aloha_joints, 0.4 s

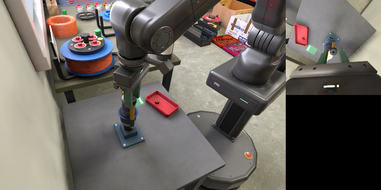R joints 5 44 75 0 61 -121, 606 -112 910, 0 0 -100, 90 44 0, 36. Torso joints 429. Base. Camera 818 179 1265, -47 -55 -69, -78 62 4
[0.085, 0.767, 1.313, -0.001, 1.061, -2.113, 0.33, 0.429, 0.000, 0.000, 0.000]

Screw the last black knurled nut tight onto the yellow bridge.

[0.085, 0.769, 1.311, -0.001, 1.062, -2.507, 0.33, 0.429, 0.000, 0.000, 0.000]
